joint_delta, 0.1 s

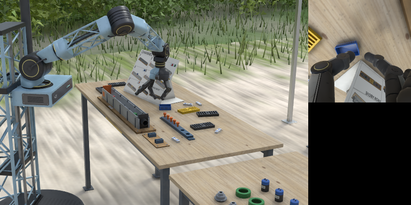R joints 3 60 58 95 -55 60 -102, 638 401 84, -4 0 -100, -100 9 4, 21, tips 0 -23 176, 30 125 156, 0 21 178, -30 122 159. Torso joints 501. Base. Camera 1033 -2410 925, -14 94 -30, 99 15 0

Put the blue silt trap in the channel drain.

R499525506496472504386501t500500500i500500500m500501500r500503497 B500500500
